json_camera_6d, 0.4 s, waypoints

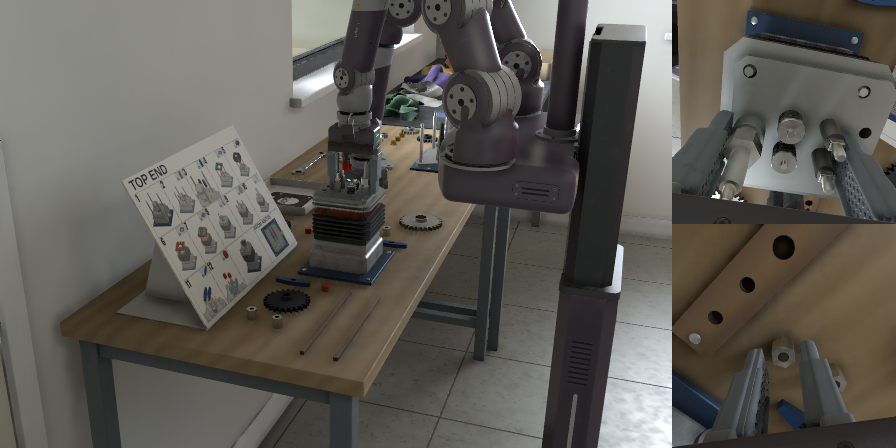R 67 -9 1834, 0 93 36, 79 -22 57, 26. L 37 -81 1620, 1 93 36, -94 -12 32, 77. Base. Camera 694, 0 -93 -36
{"right": {"position": [0.067, -0.009, 1.834], "rotation": [-0.609, -0.287, 0.740, 0.793, -0.221, 0.567], "gripper": 0.026}, "left": {"position": [0.037, -0.081, 1.620], "rotation": [-0.344, 0.345, -0.873, -0.939, -0.115, 0.325], "gripper": 0.077}, "base": [0.000, 0.000, 0.000]}

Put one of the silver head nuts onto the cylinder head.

{"right": {"position": [0.067, 0.012, 1.842], "rotation": [-0.609, -0.290, 0.739, 0.793, -0.219, 0.568], "gripper": 0.026}, "left": {"position": [0.038, -0.070, 1.624], "rotation": [-0.344, 0.344, -0.873, -0.939, -0.118, 0.324], "gripper": 0.067}, "base": [0.000, 0.000, 0.000]}
